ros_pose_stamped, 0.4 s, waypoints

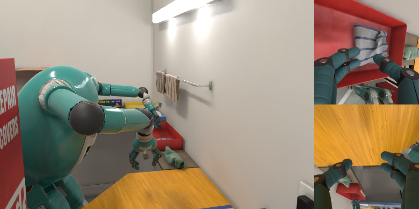R 380 -147 821, -1 45 -89, -99 -15 -7, 50, tips 0 -34 145, 12 33 147, -12 33 147. L 422 522 812, 44 -38 -81, 23 -83 51, 23, tips 0 21 146, 12 -20 147, -12 -19 146. Base. Camera 450 -1302 1276, -2 98 -18, 100 2 0
right_pose: {position: {x: 0.3802, y: -0.1473, z: 0.8206}, orientation: {x: -0.743, y: 0.628, z: 0.153, w: 0.175}}
right_gripper: {position: 0.0500}
right_thumb: {thumb_x: 0.0000, thumb_y: -0.0344, thumb_z: 0.1455}
right_index: {index_x: 0.0115, index_y: 0.0327, index_z: 0.1466}
right_middle: {middle_x: -0.0115, middle_y: 0.0328, middle_z: 0.1467}
left_pose: {position: {x: 0.4223, y: 0.5222, z: 0.8123}, orientation: {x: 0.937, y: 0.170, z: 0.189, w: 0.240}}
left_gripper: {position: 0.0227}
left_thumb: {thumb_x: 0.0000, thumb_y: 0.0207, thumb_z: 0.1458}
left_index: {index_x: 0.0115, index_y: -0.0195, index_z: 0.1469}
left_middle: {middle_x: -0.0115, middle_y: -0.0187, middle_z: 0.1464}
base: {forward: 0.0000, left: 0.0000, turn_left: 0.000}

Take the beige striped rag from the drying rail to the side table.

right_pose: {position: {x: 0.3804, y: -0.1474, z: 0.8207}, orientation: {x: -0.743, y: 0.628, z: 0.152, w: 0.175}}
right_gripper: {position: 0.0502}
right_thumb: {thumb_x: 0.0000, thumb_y: -0.0339, thumb_z: 0.1457}
right_index: {index_x: 0.0115, index_y: 0.0330, index_z: 0.1467}
right_middle: {middle_x: -0.0115, middle_y: 0.0325, middle_z: 0.1467}
left_pose: {position: {x: 0.4179, y: 0.5061, z: 0.8371}, orientation: {x: 0.944, y: 0.163, z: 0.189, w: 0.216}}
left_gripper: {position: 0.0231}
left_thumb: {thumb_x: 0.0000, thumb_y: 0.0206, thumb_z: 0.1458}
left_index: {index_x: 0.0115, index_y: -0.0194, index_z: 0.1470}
left_middle: {middle_x: -0.0115, middle_y: -0.0186, middle_z: 0.1464}
base: {forward: 0.0000, left: 0.0005, turn_left: 0.002}
